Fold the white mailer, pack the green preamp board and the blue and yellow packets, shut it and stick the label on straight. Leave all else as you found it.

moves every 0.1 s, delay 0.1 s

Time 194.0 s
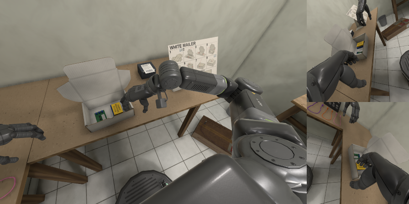C550 R487596322490599501401490508064t515507625i521586626m504586625r488587622l473589609e591571326 L403594280508599511443514419069t515495624i521411626m504412626r487411622l473412609e375553180 E473546

hold
hold
R482487509503508507500t500503500i500497500m500497500r500497500l500497500 L505504517500504500500t500495500i500504500m500505500r500505500l500503500
R464474517507517514500i500499500m500499500 L510509533500509500500t500489500i500510500m500511500r500511500l500508500
R453467522509522518500t500501500m500498500r500498500l499500500 L512512544500511500500t500488500i500511500m500512500r500512500l499508499
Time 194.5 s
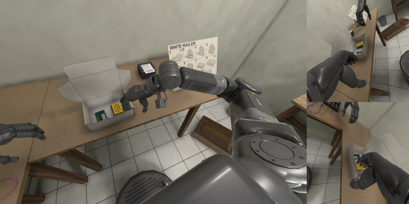C550 R484595324487599502402487511063t515507625i521586626m504586625r488586622l473588610e590571327 L403594282508599511442514420067t515494624i521412626m504413626r487412622l473413610e374554183 E473546

R452468523509522518500t500501500i500499500l499500500 L512513544500511500500t500489500i500511500m500512500r500512500
R452467522509522518500t500507500i500496500m500497500l500499500 L513512543500511500500t500490500i500511500m500506500r500505500l499507499
R452467521510522519500t500500499i500501500m500499500 L513512542500511500500t500496500i500505500m500506500r500505500l500505500
R452467521510522519500t500505500i500498500m500498500 L513511541501511501500t500497500i500505500r500504500l500506500
R453468521509522518500t500497500i500500499m500501500 L513512541501511501500t500500499i500502500m500501500
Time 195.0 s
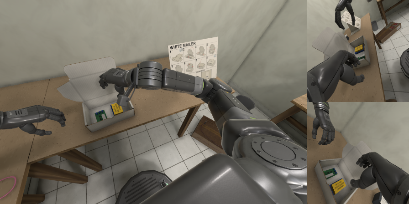C550 R460579335463589527421455541055t515513625i521583626m504583625r488584622l472586609e567578332 L410601303511599509427514433035t515478625i521429626m504428626r487426622l472425609e373567210 E473546

R454470522509520518500t500498500i500499500 L512513539501511500500t500494499i500505499m500501499e511509548
R457475525509518517500 L511514536501510500500t499500500i500501500m500501500
R464485530509512513500e466505494 L509516527501507500500t500495499i500503499m500503499
R473496533509506510500e484504495 L507518518500504501500t500501500i500498500m499500500
R482506530510502509500 L504519509500502501500
